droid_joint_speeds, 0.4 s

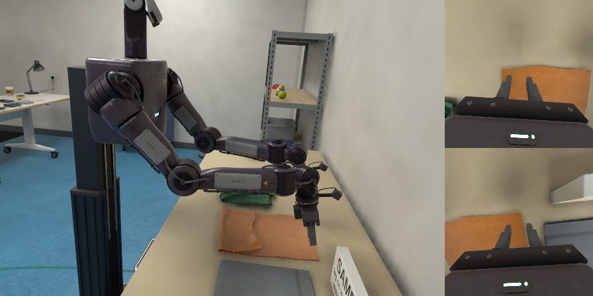R joints 40 -2 -12 55 -20 -80 31, 681 -126 878, 24 0 -97, -1 -100 0, 33. L joints 40 -7 -14 53 3 -80 12, 682 89 881, 24 0 -97, -1 -100 -1, 31. Torso joints 795. Base. Camera 477 -1002 1417, -11 95 -29, 99 13 6

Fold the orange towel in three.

[0.04, -0.01, -0.01, -0.11, 0.02, 0.05, -0.01, 0.66, 0.00, 0.01, 0.02, -0.04, -0.01, 0.02, -0.01, 0.66, 0.000, 0.001, 0.000, 0.000]
